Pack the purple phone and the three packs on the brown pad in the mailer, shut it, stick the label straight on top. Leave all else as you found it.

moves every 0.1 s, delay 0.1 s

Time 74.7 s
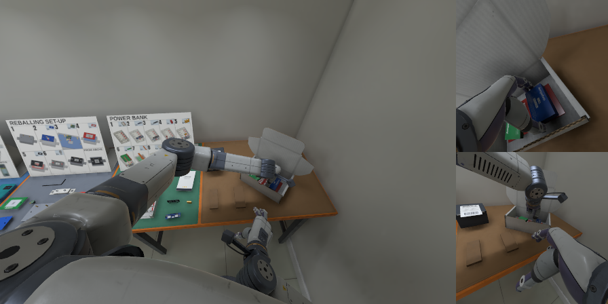C547 R516644301475585545569483571096t515488623i524606624m506606625r490540567l478539561e577631216 L552661357500600500439500421084t515502625i524404625m506403626r490458557l478458552e458585331

L500479500m501500500
Rt500501501i500498501m500499500 L500469500i500501500m501501500r500501502l501501502e495481508
R499497507499500499500t500512501i500484501m500488500 L496462502501501499500t500489500i500512500m500512500r500502509l501503508e489478510
R498492517497500498500i500485501 L490457506502501496500m500512500e478478510
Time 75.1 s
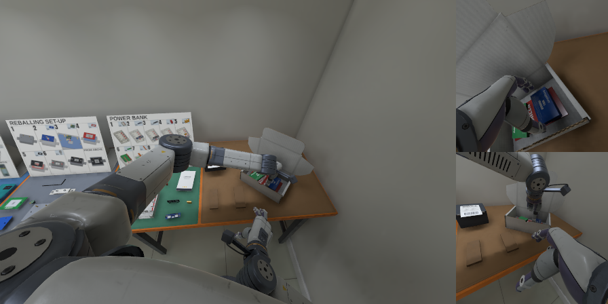C547 R516644301475586545569483571096t515489623i524604625m506605625r490540566l479539560e576632217 L552651357500600500439500421082t515501625i524405626m506404625r490459559l478459553e456579334

R498485529494499497500t500514501i500489500m500488500 L479459513503502492500t500490500i500511500m500511500e462483508
R500478538492497496500t500512500i500490500m500488500 L468464520505502488500t500497500i500504500e448487504
R508473541492496497500t500511500i500495500m500488500 L460470525506503485500t500497500i500502500
R517470539493495498500t500504500i500496500m500495500 L458473527506503484500t500500499
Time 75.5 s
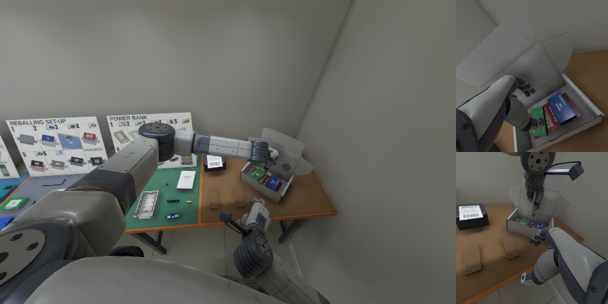C547 R516639311477589539567486573070t515504625i524588626m506590625r490540566l479539560e572632228 L545636362511599505438511423058t515490625i524417626m506417625r490460566l479461559e442573336

R527471534495494499500i500501500e512488535 L459476528506503484500t500495500i500504500m500503500r500499499l500499499
R535471530496494500500t500509500i500495500m500496500r500500499l500500499e522485528 L460479530506503484500t500498500i500502500m500502500r500499500l500499500
R541474525498495500500t500503500i500497500m500498500r501500500e528485518 L462483535506503484500t500499500i500499500m500499500
R543477521501495500500t500512499i500494500m500493499r500500499l500500499e531485509 L465487539506503484500t500501500i500498500m500499500r500500501l501500501
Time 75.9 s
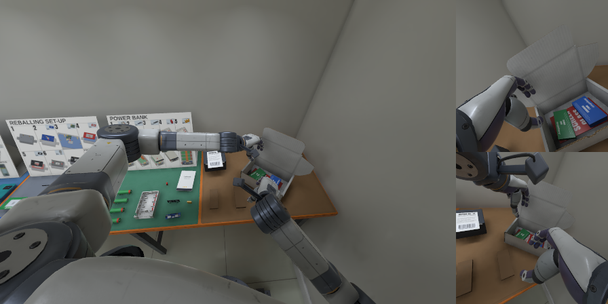C547 R526627325476593529561491579058t515511625i524584626m506584625r490540566l479539560e576628243 L529625374533593513439532427052t515487624i524420626m506420625r490459565l478461559e418572332

R546481517503496499500t500498500i500501500m501500500r500500501 L470493543506503484500m500499500
R549484515504496498500i500501500m500501500 L477498545505503485500
R551488513506497497500l500500501 L485503540504502487500
R552492511508499496500m500501500 L492504533503502490500
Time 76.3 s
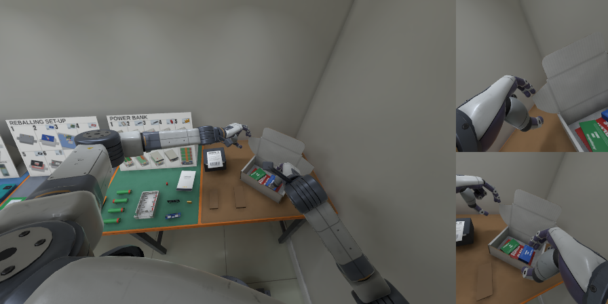C547 R545619333475592529555488583052t515514625i524581626m506581625r490540566l478539559e589622244 L517621392554582517445550433055t515488624i524418626m506418625r490459566l479461560e409573328

R551497508510500495500e532487472 L497504519502501494500
R551500507511501493500t500499500e530487468 L499501508
R550504505512502492500r500500499e524490466
R547507505513503491500e516494465
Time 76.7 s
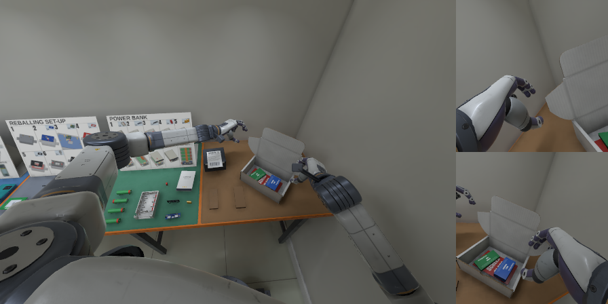C547 R569617338483589543553471580054t515512625i524581626m506582625r490540567l478539560e604615230 L515623401562576519449557435055t515488624i524418626m506418625r490459566l479461560e412576328

R545511504514504491500e509497466
R542513504514505491500e503501469
R535513502512504491500
R526510501509503493500
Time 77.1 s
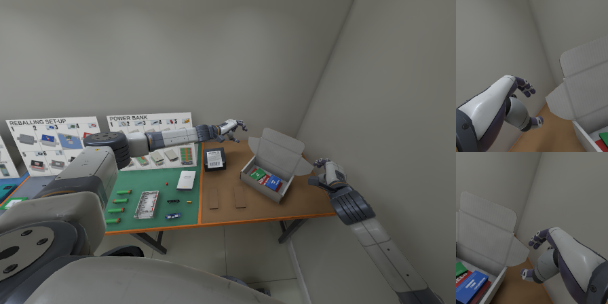C547 R588621340498580559552450570055t515512625i524581626m506582625r490540566l478539560e607615217 L515622401562576519449557435055t515488624i524418626m506418625r490459566l479461560e412576328

R515505501506502496500
R506502501
hold
hold
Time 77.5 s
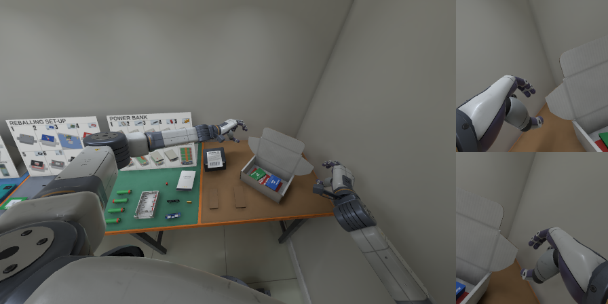C547 R594622340503576565550443565055t515512625i524581626m506582625r490540566l478539560e606616215 L515622401562576519449557435055t515488624i524418626m506418625r490459566l479461560e412576328

R500501502 L502500501
R504502510 L510502506
R507504520 L518505512
R510506528 L524507517
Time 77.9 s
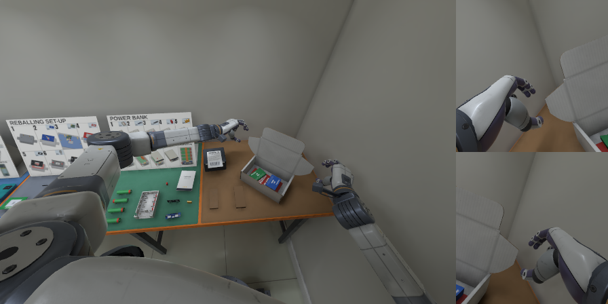C547 R595623343503576565550443565055t515512625i524581626m506582625r490540566l478539560e606616216 L518623403562576519449557435055t515488624i524418626m506418625r490459566l479461560e414576329

R511507530 L527507519
R510506528e497499524 L526505517
R506505523e497499521 L521505512
R498503514e495502513 L514502503
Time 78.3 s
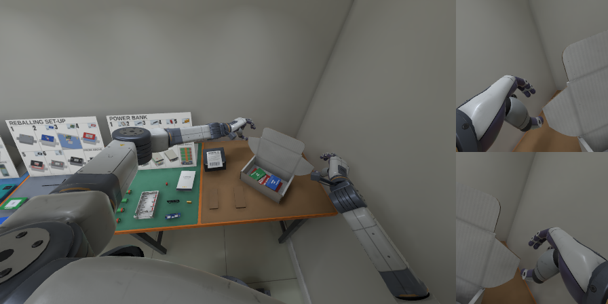C547 R599626355503576565550443565055t515512625i524581626m506582625r490540566l478539560e604616228 L529626410562576519449557435055t515488624i524418626m506418625r490459566l479461560e430576334

R490501503e493505505 L507502492
R483499494e493506497 L499500484
R481499488e493506492 L493500480
R480500486e492507491 L492500476t502501500
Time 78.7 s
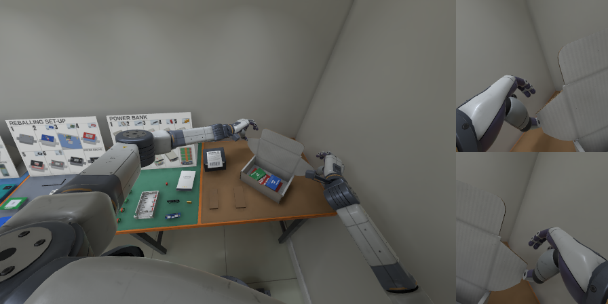C547 R594626354503576565550443565055t512512624i524581626m506582625r490540566l478539560e601618228 L530626405562576519449557435054t512487624i524418626m506418625r490459566l479461560e427579332

R479501487t504500500e490508492 L494501475
R476502489e488509494 L497501475t505501500
R474502492t507500500e486509497 L500502474t507501500
R471503496t508500500e483510501 L503503472
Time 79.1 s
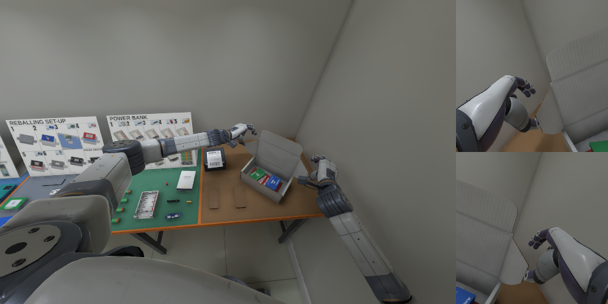C547 R585627350503576565550443565055t512512624i524581626m506582625r490540566l478539560e597621225 L527627395562576519449557436055t513489624i524418626m506418625r490459566l479461560e418585327

R469504500e480511506 L508504471t506500501
R470504506t506500501e478511511 L513504473
R473504510501500500500e479510512 L516504476500501499500
R481505505504499498500e485507502 L510505481503502497500
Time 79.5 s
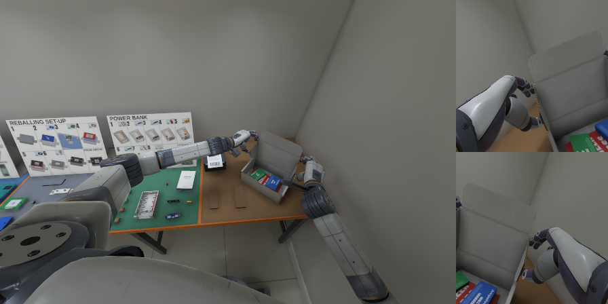C547 R573628352503576565550442565055t517512625i524582626m506582625r490540566l478539560e589626228 L531628384562576519449557436055t516488625i524418626m506418625r490459566l479461560e417594321

R488506496507496495500t502500500 L502506486506504494500t503501500
R491506491509495494500 L495506488508505493500
R492506489510495494500t501501500 L494506488509506493500
R492507490510496494500t500501500 L494508489509504492500t502500500
